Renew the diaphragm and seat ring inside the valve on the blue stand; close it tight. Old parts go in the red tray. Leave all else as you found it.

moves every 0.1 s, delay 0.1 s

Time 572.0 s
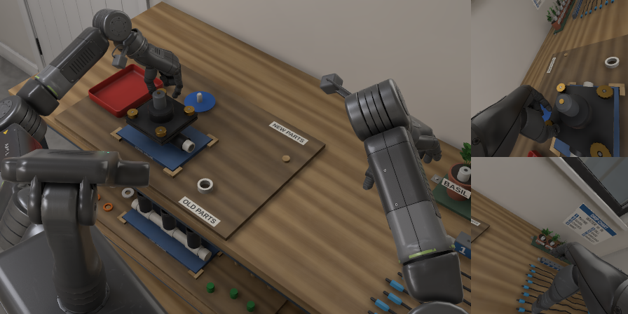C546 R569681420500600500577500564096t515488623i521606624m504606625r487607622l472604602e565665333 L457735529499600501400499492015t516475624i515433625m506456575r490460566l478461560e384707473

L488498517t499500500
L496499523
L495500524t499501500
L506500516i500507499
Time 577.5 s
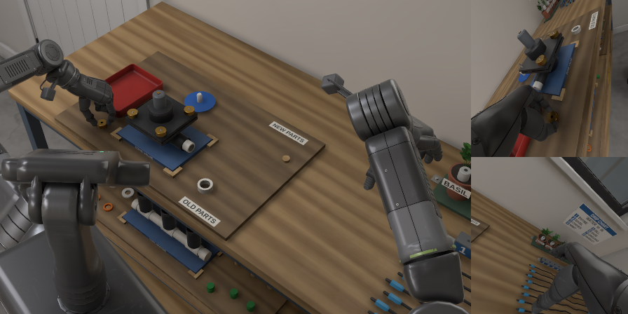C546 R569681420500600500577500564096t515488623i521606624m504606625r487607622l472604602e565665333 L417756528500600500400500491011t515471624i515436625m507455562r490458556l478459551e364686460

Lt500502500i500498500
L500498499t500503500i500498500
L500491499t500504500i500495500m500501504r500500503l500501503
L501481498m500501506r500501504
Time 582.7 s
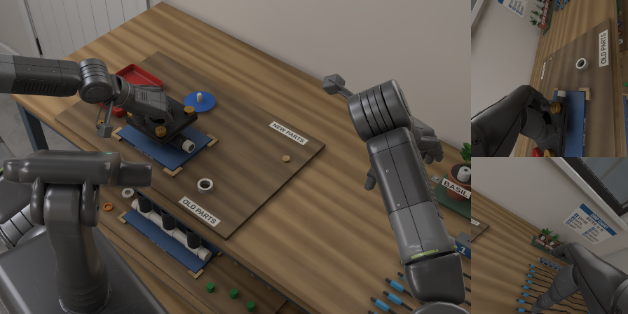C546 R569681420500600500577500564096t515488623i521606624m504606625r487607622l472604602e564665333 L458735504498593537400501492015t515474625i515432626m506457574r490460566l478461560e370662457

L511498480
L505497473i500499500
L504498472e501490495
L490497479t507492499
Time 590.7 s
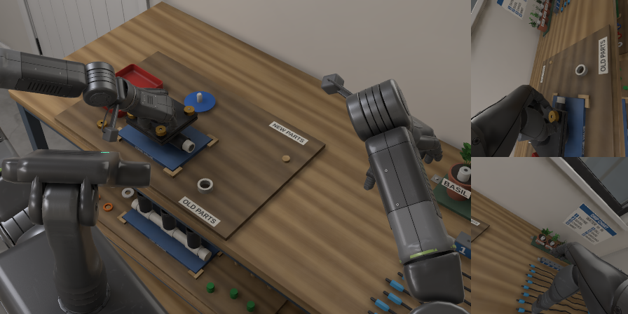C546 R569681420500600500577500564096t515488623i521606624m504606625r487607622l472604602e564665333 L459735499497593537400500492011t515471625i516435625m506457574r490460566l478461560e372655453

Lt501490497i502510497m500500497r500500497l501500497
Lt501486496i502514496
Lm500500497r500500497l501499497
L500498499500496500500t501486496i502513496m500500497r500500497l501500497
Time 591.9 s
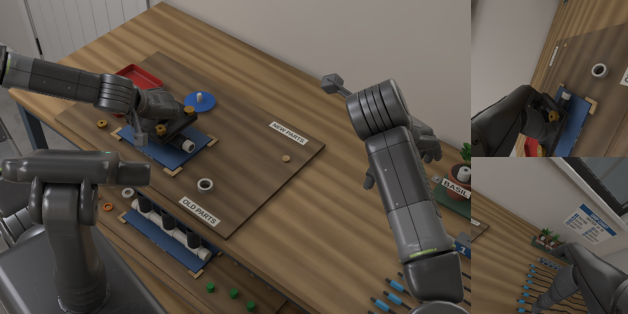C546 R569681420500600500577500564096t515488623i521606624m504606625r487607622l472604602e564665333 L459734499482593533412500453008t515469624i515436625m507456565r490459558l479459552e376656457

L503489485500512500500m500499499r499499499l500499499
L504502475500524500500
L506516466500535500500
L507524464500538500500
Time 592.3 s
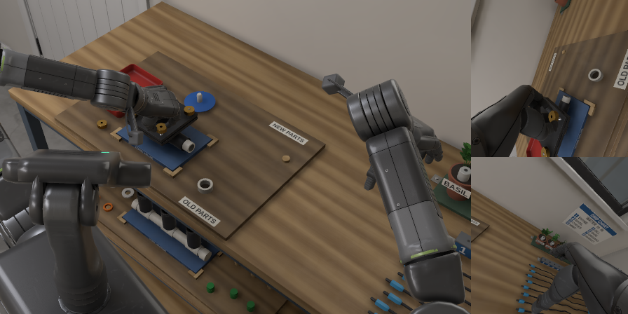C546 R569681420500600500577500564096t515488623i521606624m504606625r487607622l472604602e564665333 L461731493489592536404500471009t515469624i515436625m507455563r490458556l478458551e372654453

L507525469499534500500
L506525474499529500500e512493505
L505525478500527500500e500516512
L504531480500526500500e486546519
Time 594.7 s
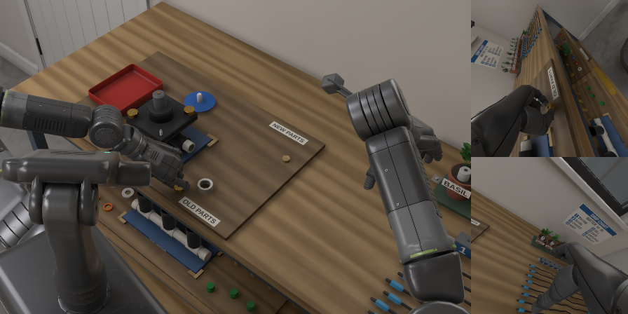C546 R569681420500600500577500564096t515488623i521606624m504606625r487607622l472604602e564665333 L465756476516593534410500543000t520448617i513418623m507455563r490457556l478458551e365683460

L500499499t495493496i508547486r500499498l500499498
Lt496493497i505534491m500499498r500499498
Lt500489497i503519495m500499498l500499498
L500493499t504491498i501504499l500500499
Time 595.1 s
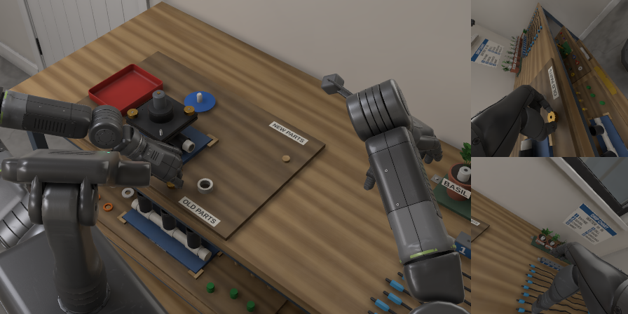C546 R569681420500600500577500564096t515488623i521606624m504606625r487607622l472604602e565665333 L465756476516593534409500542010t510471624i516440624m507454560r490456554l478457549e365683460

L500484499500499500500t506492499i500501500m500501502r499500501l501501501
L496471505498487499500t505493499i500501500m500502504r500501503l501502504
L492461514495472497500t503495499i500502500m500502506r500502504l501502505
L487458522493460495500t501496499i501502499m500501506r500502504l501502505e489470478
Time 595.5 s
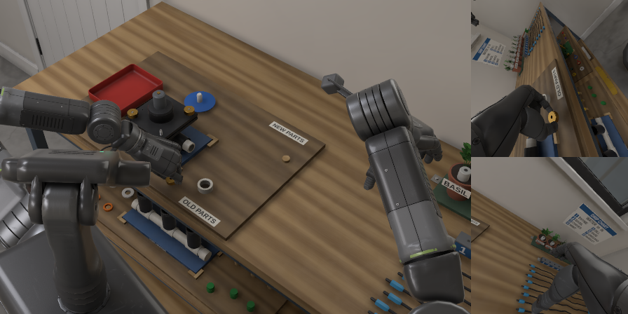C546 R569681420500600500577500564096t515488623i521606624m504606625r487607622l472604602e565665333 L465751477514593534407501537011t514471625i515436625m507455561r490457555l478458549e364679459

L485462526492456494500t500497499i500502499m500501505r500501504e489480480
L483468529491453493500t500498499m500500504r500501504l501501503e491490485
L482470532491451493500m500500504e494497492
L481473533491451493500t500498500r500501502l500500502
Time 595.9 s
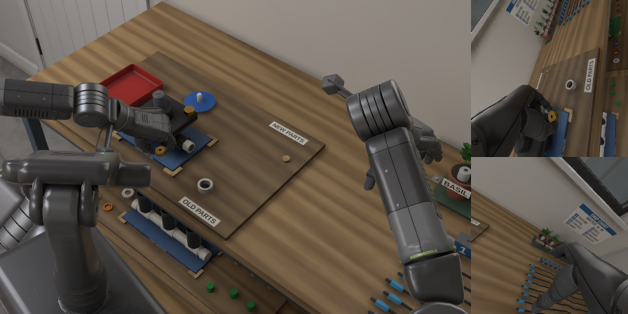C546 R569681420500600500577500564096t515488623i521606624m504606625r487607622l472604602e564665333 L457735488502596527405510472010t515471624i515435625m507456568r490459561l479460555e360670450

L481475533491452494500r500500502l500500502
L480479534491451494500i500502500m499500502
L479481535491451494500r500500501
L478487535491452494500
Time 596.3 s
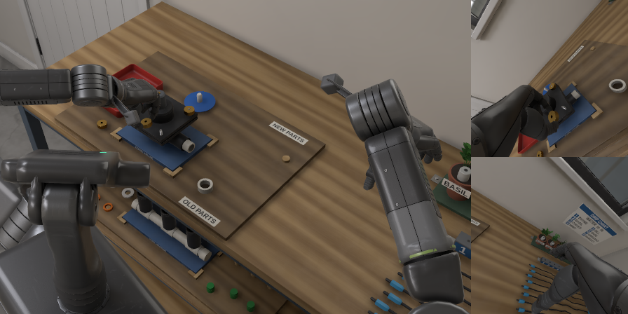C546 R569681420500600500577500564096t515488623i521606624m504606625r487607622l472604602e565665333 L449726502497599514444510418010t515471625i515435625m506456571r490459563l478460557e361674454

L479492534492455495500
L483503527493462496500
L488512518494471497500r500500501
L493514509496483498500
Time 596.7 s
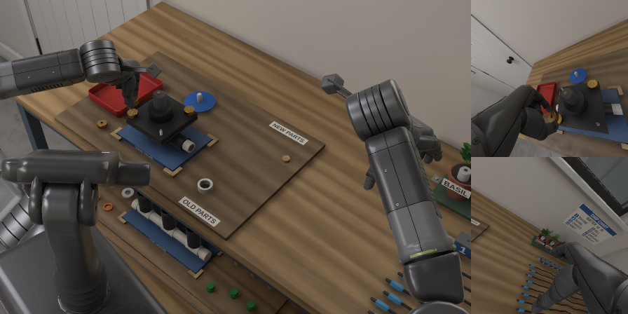C546 R569681420500600500577500564096t515488623i521606624m504606625r487607622l472604602e565665333 L442723513499600504493504400010t515470625i515435625m506457571r490459563l478460557e366682460

hold
L499501498500498501500
hold
L501499498
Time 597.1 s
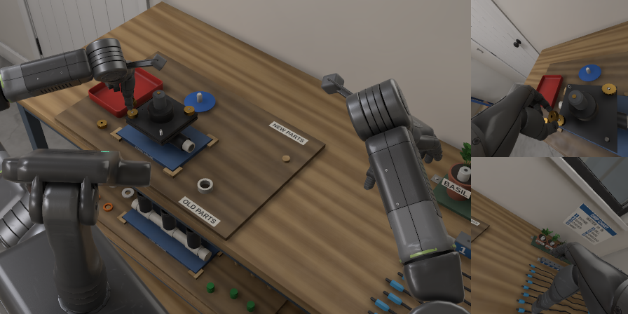C546 R569681420500600500577500564096t515488623i521606624m504606625r487607622l472604602e565665333 L440727516500600500508500400010t515470625i515435625m506457571r490459564l478460557e368687463

hold
hold
L495508499t499499500i500502500
L491517498t500499500i500501500
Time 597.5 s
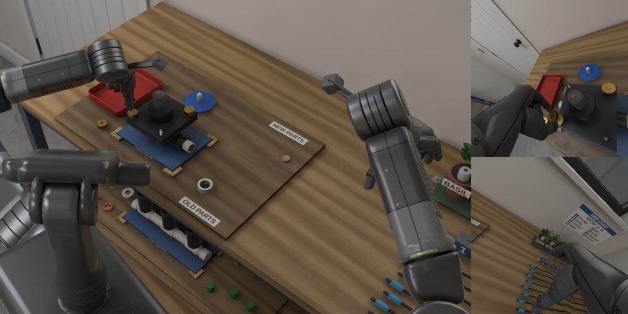C546 R569681420500600500577500564096t515488623i521606624m504606625r487607622l472604602e565665333 L440727515500600500508500400010t515470625i515435625m506457571r490459564l478460557e368688464

L491520498t500501500i500499500
L495516499t500502500i500498500
L495510507t500503500i500498500
L494504512t501504500i500498500
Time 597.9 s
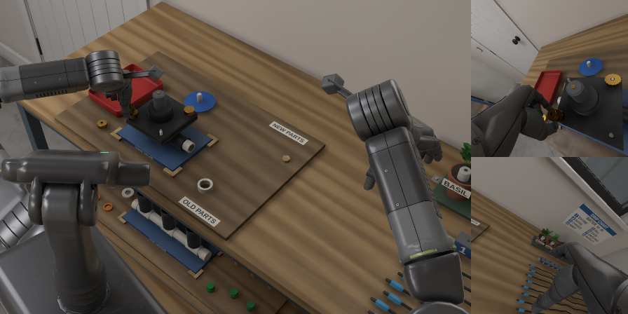C546 R569681420500600500577500564096t515488623i521606624m504606625r487607622l472604602e565665333 L437734515500600500508500400012t515472625i515434626m506456572r490459564l479460557e366681461

L504499510t501502500i500499500m500500501r500500501l500500501
L517498503
L525498502m500500501
L526498502t508498500
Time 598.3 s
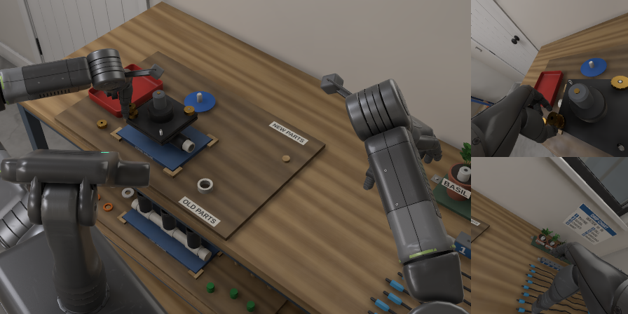C546 R569681420500600500577500564096t515488623i521606624m504606625r487607622l472604602e565665333 L438736519499600500508500400018t508476625i515432626m506456572r490459565l478460558e368686463

L521499488t513493500
L510499475t511488499
L494499476t502495499
L482497487t498499500m500500501l501501501
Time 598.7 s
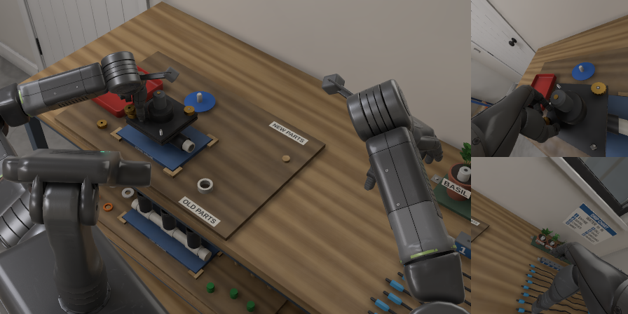C546 R569681420500600500577500564096t515488623i521606624m504606625r487607622l472604602e565665333 L446736515500600500508500400016t518475625i515432626m506456573r490459565l478460558e372699467

L475497493t497501500r500500501
L474499495t498501500i499503499
L480499508i499508498
L492498524i500509498
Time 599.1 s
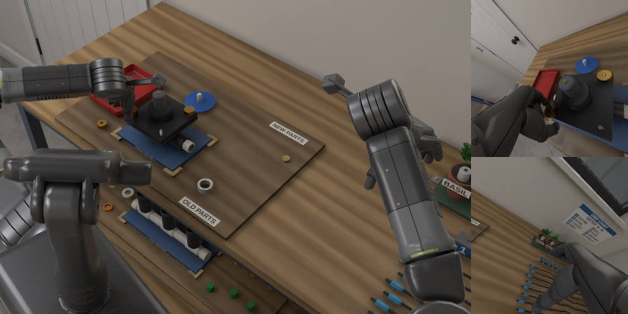C546 R569681420500600500577500564096t515488623i521606624m504606625r487607622l472604602e565665333 L438736512500600500508501400018t516474624i515426626m506456574r490459566l479461559e366677459

L508498524i500502500
L520500511
L526499504
L526499502e526578520
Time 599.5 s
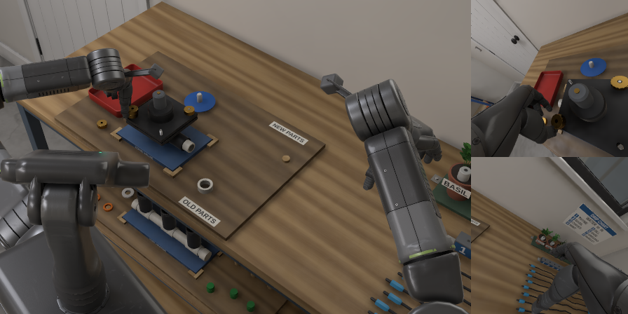C546 R569681420500600500577500564096t515488623i521606624m504606625r487607622l472604602e565665333 L439735519499600500508500400020t507479624i515432625m506456574r490459566l479461559e369691465

L519499489t511491500e516553510
L511499475501500500500t509487499e500504500
L496498475t503495499e483451490
L483497487t499500500e478428482
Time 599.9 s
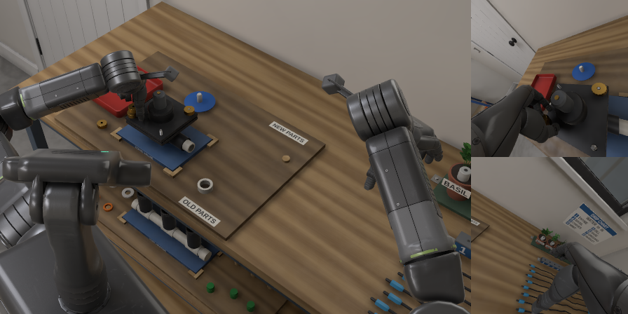C546 R569681421500600500577500564096t515488623i521606624m504606625r487607622l472604602e565665333 L446736514500600500508500400014t518473624i515432625m506456574r490459566l479461559e371697466

L475497494t497502500
L473499494i499501500
L478499505i499507499
L488498522i500509498
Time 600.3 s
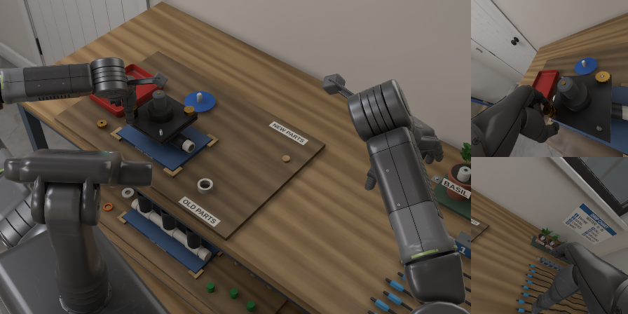C546 R569681420500600500577500564096t515488623i521606624m504606625r487607622l472604602e565665333 L437736512500600500508501400017t515474624i515427626m506456574r490459566l479461559e365675458

L504498524i500503499
L518500513
L525499505
L527498504i500499500
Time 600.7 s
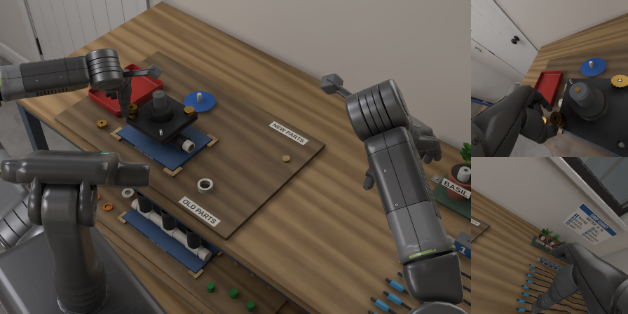C546 R569681420500600500577500564096t515488623i521606624m504606625r487607622l472604602e564665333 L439735519499600500508500400019t507478624i515433625m506456574r490459566l479461559e369689464

L521499492t511493500e520562513
L512500476t511487500e505518502
Re500500500 L499499474t504493500e485456492
L489498485t500499500e483424486
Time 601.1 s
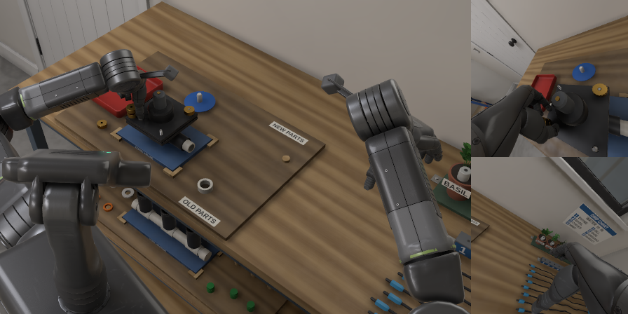C546 R569681421500600500577500564096t515488623i521606624m504606625r487607622l472604602e565665333 L446736514500600500508500400015t517473624i515432625m506456574r490459566l479461559e371698466

L483497495t498501500e485426482
L479497496t498502500e488446479
L476498495i499504500e488459478
L480499507i499508500
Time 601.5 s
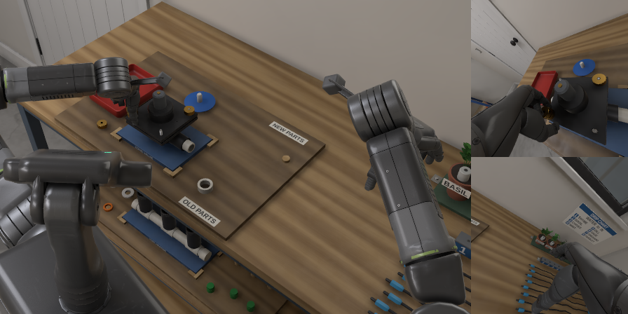C546 R569681420500600500577500564096t515488623i521606624m504606625r487607622l472604602e565665333 L441735512500600501507501400018t516474624i516426626m506456574r490459566l479461559e368678461

L490498523i500509499
L505498523i500503500
L519499511i500500499
L524499504i500499500
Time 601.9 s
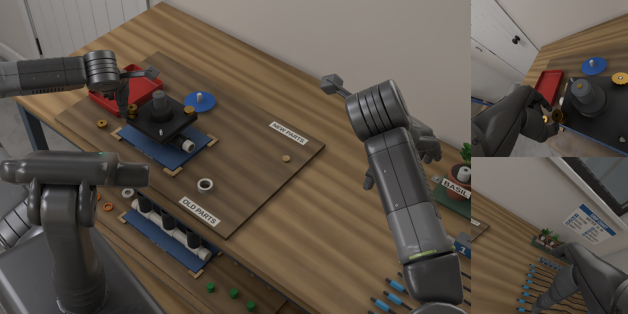C546 R569681420500600500577500564096t515488623i521606624m504606625r487607622l472604602e565665333 L436735518500600500508500400015t515475625i515433625m506456574r490459566l479461559e367677460

Re500500500 L524499505t506497500e523595522
L518499496t510491499e523581514
L514499478t508486499e514542505
L501499472t503492499e495513495
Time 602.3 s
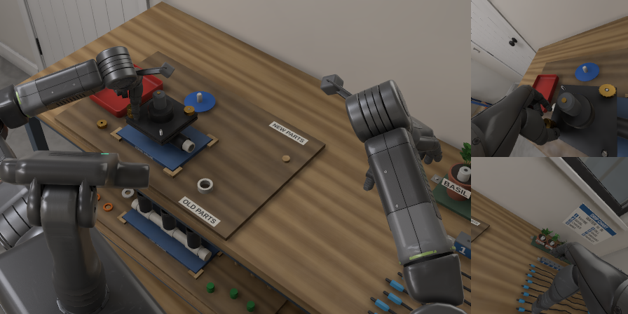C546 R569681420500600500577500564096t515488623i521606624m504606625r487607622l472604602e565665333 L444735519500600500508500400020t514479625i515432625m506456574r490459566l479461559e374705467

L488498482t499499500e490511491
L479498493t498502500e490522488
L475499494e491532485
L476499492
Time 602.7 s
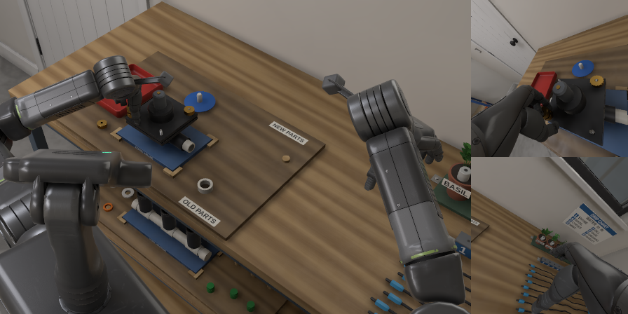C546 R569681420500600500577500564096t515488623i521606624m504606625r487607622l472604602e565665333 L443735512501600501507501400016t516473624i516428626m506456574r490459566l479461559e372711465

L486499492i499509498
Li500508498
L501498499i500502500
L501499500i500499500m500500501
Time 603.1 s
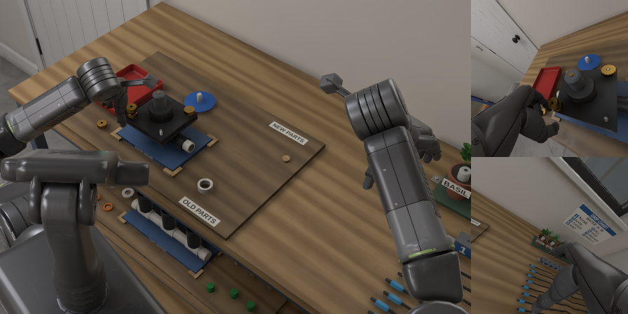C546 R569681420500600500577500564096t515488623i521606624m504606625r487607622l472604602e565665333 L436735510500600500508500400014t515474624i515434625m506456574r490459566l479461559e370719461

L500499502i500499501
L499499514
L499498528
L507498524
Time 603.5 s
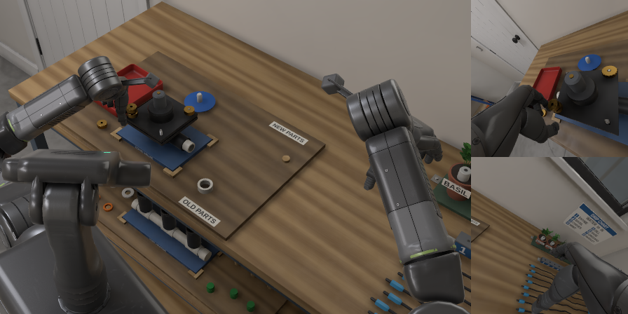C546 R569681420500600500577500564096t515488623i521606624m504606625r487607622l472604602e565665333 L436735514500600500508500400015t515474624i515432626m506457574r490459566l479461559e370717462

L518498510
L523498501e504466511
L521499503e508478510
L519499502t511493501e512493509
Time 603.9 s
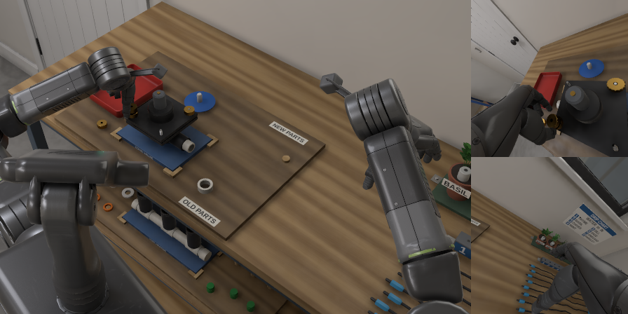C546 R568681420500600500577500564096t515488623i521606624m504606625r487607622l472604602e565665333 L440735519499600500508500400021t506480624i515432626m506457574r490459566l479461559e371707465

L514499488t511488500e502488503
L506499474t506488499e490470496
L492499476t500497499e481437487
L482497487t497502500e481422480
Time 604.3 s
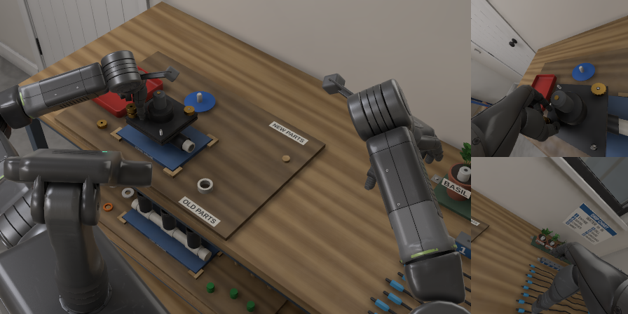C546 R569681421500600500577500564096t515488623i521606624m504606625r487607622l472604602e565665333 L445735514500600500508500400012t519471624i515432626m506457574r490459566l479461559e370694466

L476497493
L475498495t498502500i499504499
L482498510i500508498
L493498524i500508498
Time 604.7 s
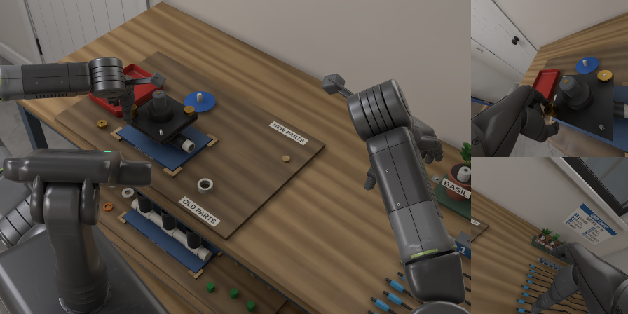C546 R569681420500600500577500564096t515488623i521606624m504606625r487607622l472604602e565665333 L438735512500600501508501400018t516474625i515427626m506456575r490459566l479461559e366674459

L509499522i500501500
L521500510
L525499504
L525499502t508497500e525589521
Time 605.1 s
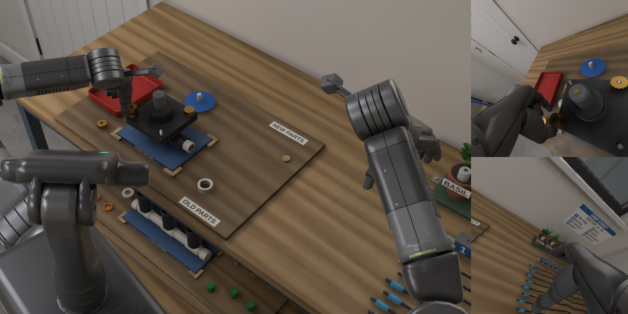C546 R568681420500600500577500564096t515488623i521606624m504606625r487607622l472604602e565665333 L439735519499600500508500400021t506480624i515432625m506456574r490459566l479461559e369690465

L518499489t512490500e516559510
L511498475t508487499e502504501
Re500500501 L497498475t502495500e484449491
L488498486t499500500e482424485
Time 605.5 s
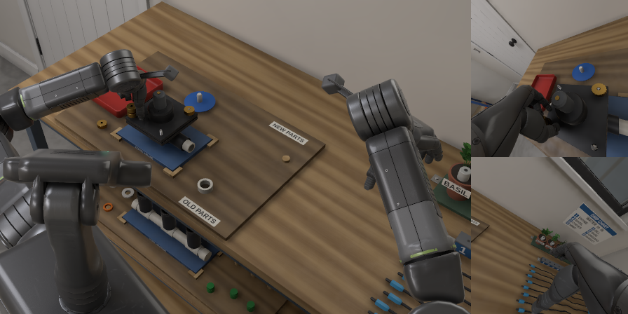C546 R569681421500600500577500564096t515488623i521606624m504606625r487607622l472604602e565665333 L446735514500600500508500400014t518473624i515432626m506456574r490459566l479461559e371697466

L482497496t498502500e485430481
L478499496t498502500
L475499496
L481499510i499508498
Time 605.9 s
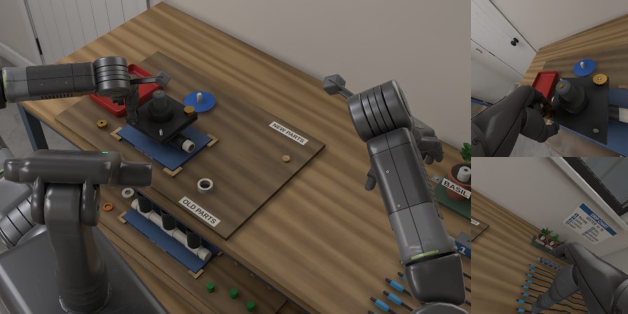C546 R569681420500600500577500564096t515488623i521606624m504606625r487607622l472604602e565665333 L439735512500600501508501400019t516474624i515425626m506456575r490459566l479461559e366674458

L493498524i500509498
L509498522i500502500
L521499510i500499501
L525499504
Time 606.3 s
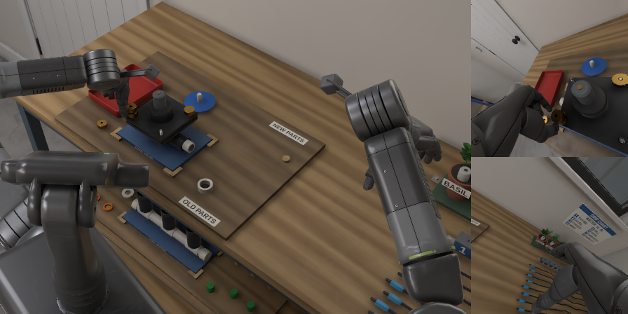C546 R569681420500600500577500564096t515488623i521606624m504606625r487607622l472604602e565665333 L436735518500600500508500400015t514475624i515434625m506457574r490459566l479461559e367678460

L523499504t507496500e525593521
L515501492t508490500e519564510
L510499475t503490499e508523502
L497498472t501496499e494509494
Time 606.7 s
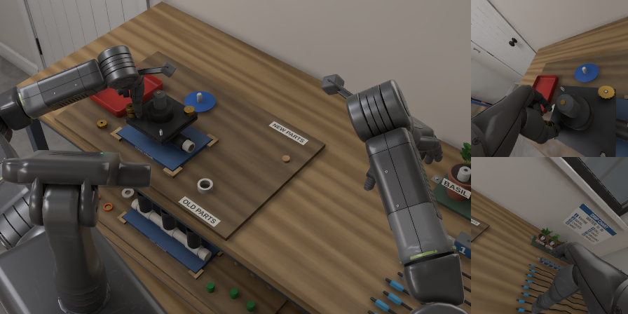C546 R569681420500600500577500564096t515488623i521606624m504606625r487607622l472604602e565665333 L445735518500600500508500400016t516475625i515432626m506457574r490459566l479461559e374707467

L486497484t499500500e491512491
L479497494t498502500e490523488
L476500494e493533486
L479500499i500507499e495526488
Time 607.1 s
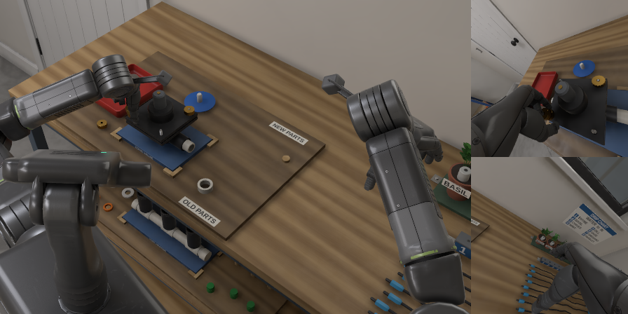C546 R569681420500600500577500564096t515488623i521606624m504606625r487607622l472604602e565665333 L442734512500600501508501400017t516473624i515426627m506456575r490459566l479461559e372712465

L488499513i501509498
L500498519
L511499510i500501500
L515499499i500499500
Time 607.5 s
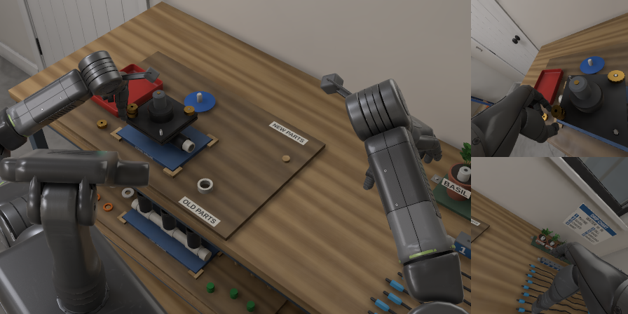C546 R569681420500600500577500564096t515488623i521606624m504606625r487607622l472604602e565665333 L436735517500600500508500400014t515474624i515434625m506456574r490459566l479461559e371714463

L511498495
L506498496i500499500
hold
hold
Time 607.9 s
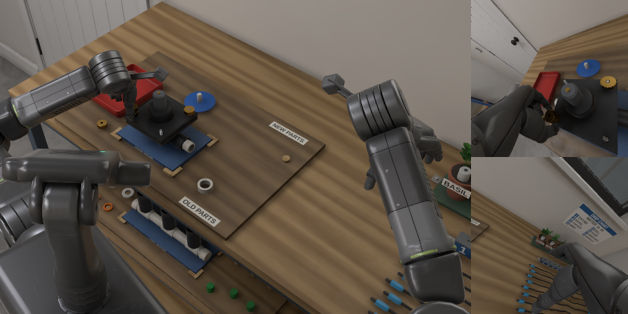C546 R569681420500600500577500564096t515488623i521606624m504606625r487607622l472604602e565665333 L440735516500600500508500400015t515474624i516433625m506456575r490459566l479461559e371710465

hold
Lt500495500i499504500
hold
Lt500495500i500504500
